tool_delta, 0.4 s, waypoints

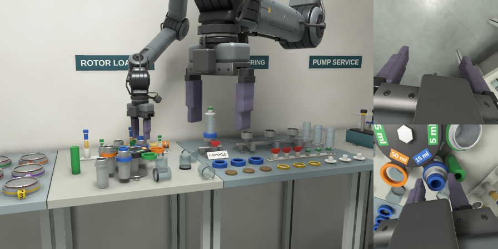R -172 269 1265, 1 100 0, -84 1 54, 43. L 52 93 576, 0 100 0, -72 0 69, 94. Base. Camera 394, 0 18 98, 100 0 0

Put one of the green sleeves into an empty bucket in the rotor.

R525520470500500486505 L500500500 B500500500
